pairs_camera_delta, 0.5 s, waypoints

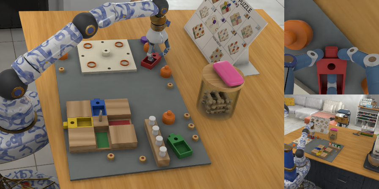R 58 -174 1963, -4 70 72, 48 64 -60, 36, tips 0 -25 146, 20 9 144, -26 16 146. Base. Camera 1152, 9 -76 -64

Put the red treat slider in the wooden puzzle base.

position x=+1 y=-12 z=-14 rotation rx=-0.1 ry=+0.4 rz=+0.4 grip=-17 thumb thumb_x=+0 thumb_y=+9 thumb_z=-3 index index_x=-10 index_y=-4 index_z=-4 middle middle_x=+15 middle_y=-9 middle_z=-6 | base forward=+0 left=+0 turn_left=+0.0
